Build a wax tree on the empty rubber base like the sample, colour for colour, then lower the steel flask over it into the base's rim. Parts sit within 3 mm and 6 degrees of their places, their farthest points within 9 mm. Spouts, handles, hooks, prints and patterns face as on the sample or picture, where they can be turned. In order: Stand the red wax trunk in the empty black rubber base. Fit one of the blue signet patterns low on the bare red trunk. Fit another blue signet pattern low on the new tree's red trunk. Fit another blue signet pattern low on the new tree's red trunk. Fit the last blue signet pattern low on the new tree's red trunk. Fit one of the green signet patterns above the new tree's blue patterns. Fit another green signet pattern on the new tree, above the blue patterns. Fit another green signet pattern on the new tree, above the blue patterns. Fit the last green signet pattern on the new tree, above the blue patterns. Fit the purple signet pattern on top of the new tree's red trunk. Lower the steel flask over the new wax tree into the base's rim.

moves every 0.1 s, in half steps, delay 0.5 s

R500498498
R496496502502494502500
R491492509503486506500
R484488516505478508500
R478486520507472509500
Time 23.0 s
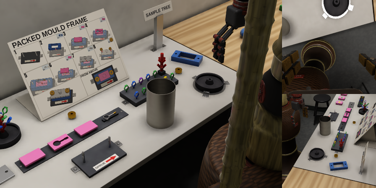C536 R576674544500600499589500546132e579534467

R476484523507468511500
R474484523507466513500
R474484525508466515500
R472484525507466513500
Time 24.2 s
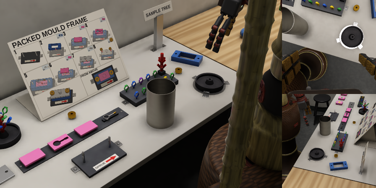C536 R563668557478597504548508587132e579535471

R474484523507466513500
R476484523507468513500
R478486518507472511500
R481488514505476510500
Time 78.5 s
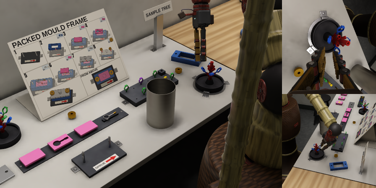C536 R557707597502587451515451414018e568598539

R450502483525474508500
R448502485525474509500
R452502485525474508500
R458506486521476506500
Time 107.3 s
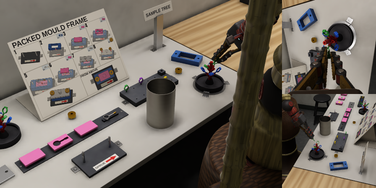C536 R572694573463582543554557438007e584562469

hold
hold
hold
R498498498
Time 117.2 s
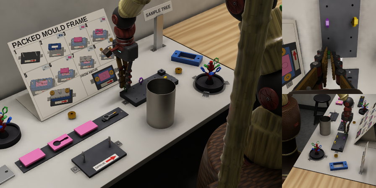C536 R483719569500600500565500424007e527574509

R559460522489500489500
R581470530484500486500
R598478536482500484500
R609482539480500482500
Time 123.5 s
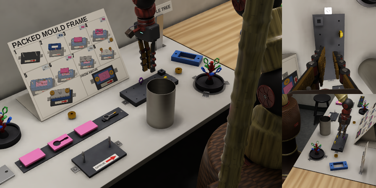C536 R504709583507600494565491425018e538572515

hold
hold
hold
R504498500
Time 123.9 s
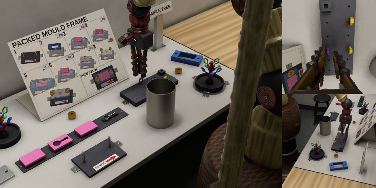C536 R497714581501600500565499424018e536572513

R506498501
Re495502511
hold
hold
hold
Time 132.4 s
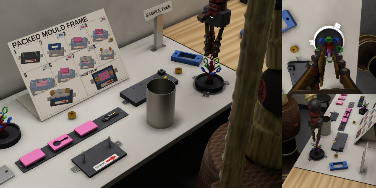C536 R566694585500600499565500424018e573553508

R451488449498500500540
R457492456498500502540
R460492458500500502540
R460492458500500502540
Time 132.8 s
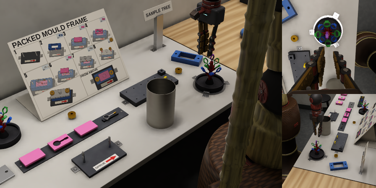C536 R556687576500600500565500424024e570547500

R457492456498500500540
R457494456498500500540
R458496458500500500540
R460496458500500502540
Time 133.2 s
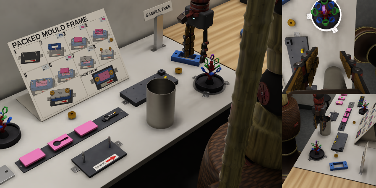C536 R545685565500600500565500424058e566543492

R459496456500500502534
R459496456
R457498456
R448506445
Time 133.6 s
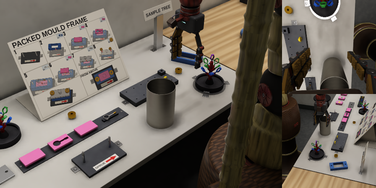C536 R536685556501600500565500424093e562541486

R439512436
R444518441
R457520456
R480512478
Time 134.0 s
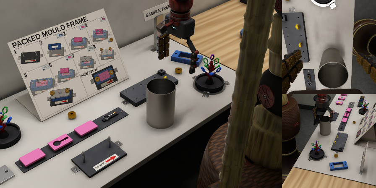C536 R527684546500600501565500424128e559539480

R495502494498500502500
hold
hold
hold
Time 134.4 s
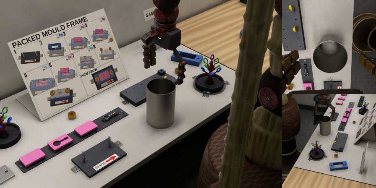C536 R515688534501600501565500424132e554539476

hold
hold
R504496500
hold
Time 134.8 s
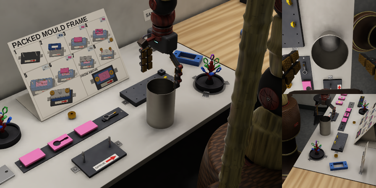C536 R514689532500600500565500424132e553540476

hold
hold
R504516498
R506536497
R506552495
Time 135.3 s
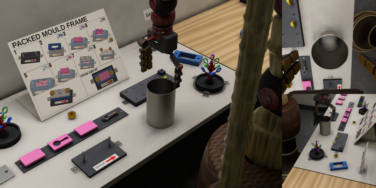C536 R514689532500600500565500424132e553540476

R502560498
R504566498
R504566498500500500486
R504558498
R502550498502500502500
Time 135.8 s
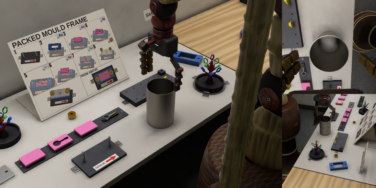C536 R514693532500600500565500424132e551541478

R502534500
R504522498
R502510500
R502502500
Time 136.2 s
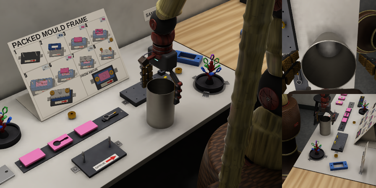C536 R514707532501600499565499424132e546549486

hold
R502496500500500500460
R502496500500500500460
R502496500500500500460
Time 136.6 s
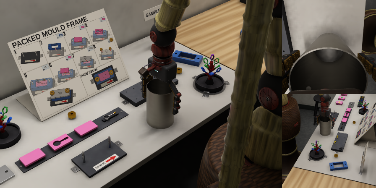C536 R514716532500600500565500424124e543554490

R502496500500500500460
R502496498500500500460
R504496498500500500490
R504496498500500500490
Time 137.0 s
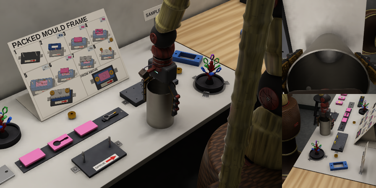C536 R514717532500600500565500424115e543554491

R502498500500500500490
R502498500
hold
hold
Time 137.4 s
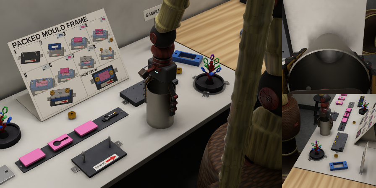C536 R514717532500600500565500424099e543554491

hold
hold
hold
R502482500
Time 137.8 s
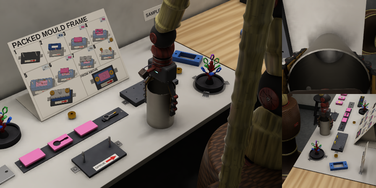C536 R514717532500600500565500424099e543554491

R504464500
R506444503
R515430509
R527424523
R538428536
R542442538
R540452536500500500500
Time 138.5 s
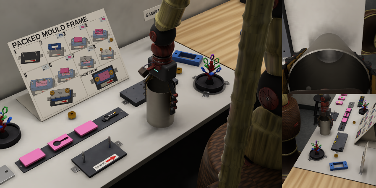C536 R514714532500600500565500424099e544552489

R538458534
R535458533
R536458535
R538458534
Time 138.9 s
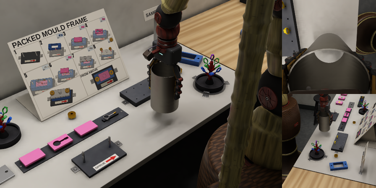C536 R519700536500600500565500424099e551545484

R537460532
R540458534
R549448545
R556440553
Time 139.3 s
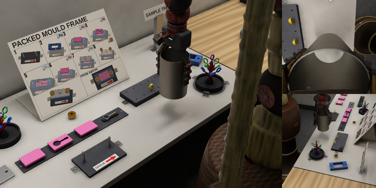C536 R526692544499600500565500424099e557542483

R553444549
R542456538
R522472520
Re497498514
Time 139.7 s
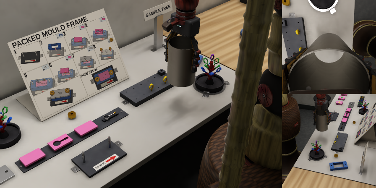C536 R534684552499600500565500424099e562540483

hold
hold
R515494513
R533494529
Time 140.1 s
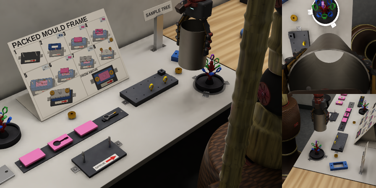C536 R544674563499600500565500424099e567538483

R547494543
R553494551
R558494554
R558494556
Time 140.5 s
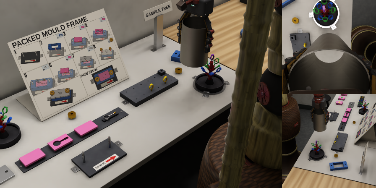C536 R545673563500600500565500424099e567537484

R553498549
R544506538
R529514525
R516518514
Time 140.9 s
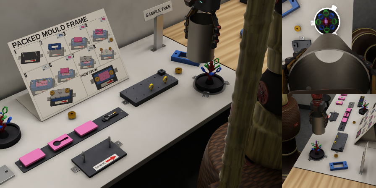C536 R553673572499600499565500424099e570540490

R507524505
R500530500
R498538496
R500542496
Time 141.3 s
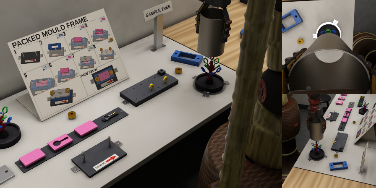C536 R564675583499600499565500424099e574544497

R500548496
R500556496
R500560496
R498556498
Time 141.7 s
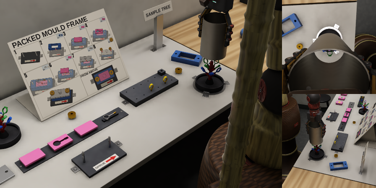C536 R567681586500600500565500424099e574547502

R498550496
R500542496
R500528498
R500516498
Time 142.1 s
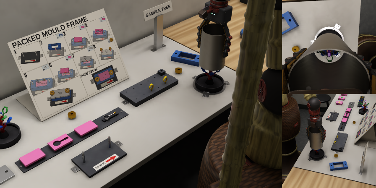C536 R567693586500600500565500424099e574553507

R500506496
hold
hold
hold
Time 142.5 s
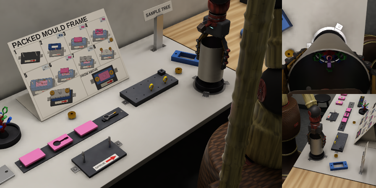C536 R566706586500600500565500424099e573559513

hold
hold
hold
R498492496
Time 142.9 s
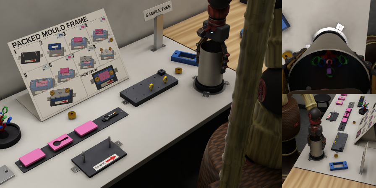C536 R567709586500600500565500424099e573561515

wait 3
R500498498
R500502498
R500506498
R500506498
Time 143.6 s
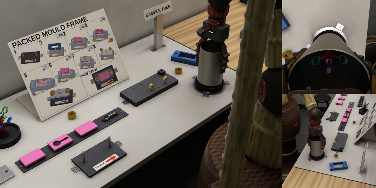C536 R566709586500600500565500424099e573561515

R500508496
R500512496
R500522496
R500526498
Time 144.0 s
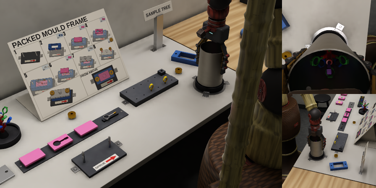C536 R566710586500600500565500424099e573562515

R498522498
hold
hold
hold
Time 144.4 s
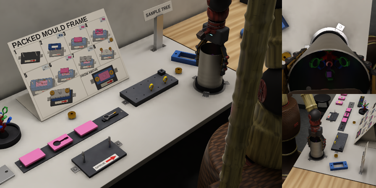C536 R566712586500600500565500424099e573563516

R500504498
R500500496500500500526
R500498496
hold
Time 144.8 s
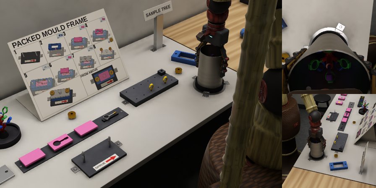C536 R566714586500600500565500424099e573565518

hold
hold
hold
hold
hold
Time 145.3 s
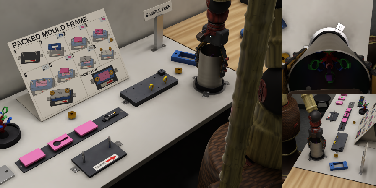C536 R566714586500600500565500424099e573564517

R500492498
R500476498
R500458498
R500442496
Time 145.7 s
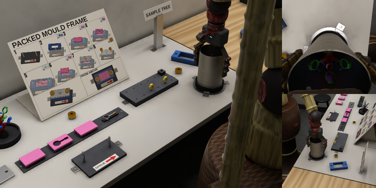C536 R566714586500600499565500424122e573564517

R499434494
R498424498
R498420498
R500422498
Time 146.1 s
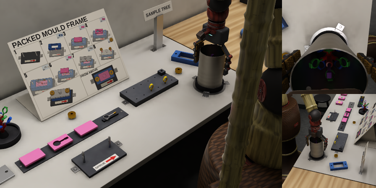C536 R566711586500600500565500424125e573563516

R500430496
R500438498
R500450498
R500472498
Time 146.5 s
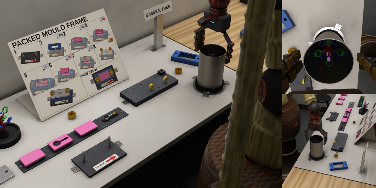C536 R566697586500600500565500424125e573556510

hold
hold
R500496498
hold
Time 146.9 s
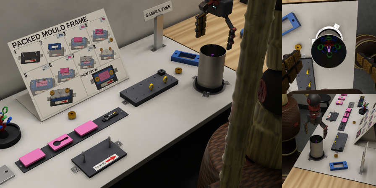C536 R566683586500600500565500424125e574549503

R500494496
hold
R500496496
hold
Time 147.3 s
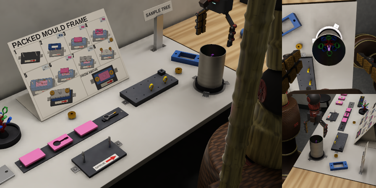C536 R566681586500600499565500424125e574548502

hold
hold
hold
hold
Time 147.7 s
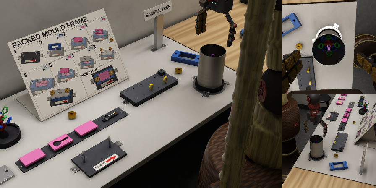C536 R566681586500600499565500424125e574547502

hold
hold
hold
hold
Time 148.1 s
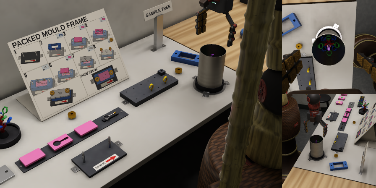C536 R566681586500600499565500424125e574547502

hold
hold
hold
hold
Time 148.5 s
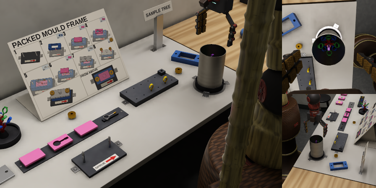C536 R566681586500600499565500424125e574547502

done
